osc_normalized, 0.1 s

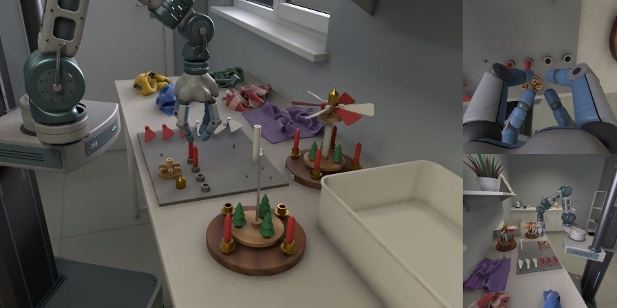R 424 63 140, 0 -1 -100, -36 -93 1, 30, tips 0 -25 157, 25 0 157, 0 24 158, -24 0 157. Base. Camera 683 -854 563, -16 88 -45, 98 19 3

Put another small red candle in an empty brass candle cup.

[-0.027, 0.051, -0.050, 0.005, 0.005, 0.010, 0.63, 0.000, 0.000, 0.000, 0.000, 0.000, 0.000, 0.000, 0.000, 0.000, 0.000, 0.000, 0.000, 0.000, 0.000, 0.000]
